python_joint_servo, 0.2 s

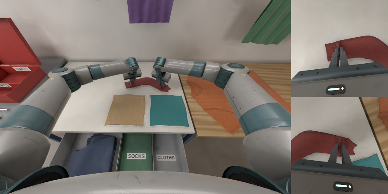R joints 78 23 -93 86 60 -84 98, 722 -133 208, 29 -18 -94, -52 -86 0, 15. L joints 75 21 -89 84 52 -81 84, 758 115 210, 40 13 -91, 31 -95 0, 6. Torso joints 696. Base. Head 0 51. Camera 133 0 795, 62 0 -79, 0 -100 0
right.servo_j([1.369, 0.393, -1.623, 1.500, 1.040, -1.469, 1.710])
right.gripper.move(0.015)
left.servo_j([1.311, 0.372, -1.545, 1.460, 0.899, -1.411, 1.464])
left.gripper.move(0.006)
torso.move(0.696)
base.move(0.000, 0.000, 0.000)
head.move(0.001, 0.898)

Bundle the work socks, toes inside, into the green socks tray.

right.servo_j([1.364, 0.413, -1.624, 1.521, 1.036, -1.469, 1.713])
right.gripper.move(0.030)
left.servo_j([1.307, 0.393, -1.544, 1.472, 0.898, -1.405, 1.457])
left.gripper.move(0.030)
